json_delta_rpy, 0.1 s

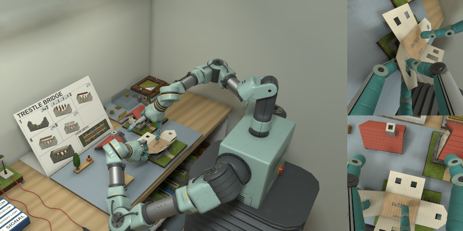R 568 -83 126, 48 12 -87, -24 -93 -27, 142, tips 0 -82 147, 71 41 147, -71 41 147. L 493 7 78, -1 -82 -57, -3 -57 82, 0, tips 0 11 146, 5 -1 147, -6 -1 147. Base. Camera -225 998 1134, 42 -71 -57, -84 -54 5

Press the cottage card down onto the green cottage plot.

{"right": {"position": {"x": -0.3, "y": -0.2, "z": -7.8}, "rotation": {"roll": -0.3, "pitch": -0.2, "yaw": 0.1}}, "left": {"position": {"x": 0.0, "y": 0.2, "z": -4.2}, "grip": 0.03}}
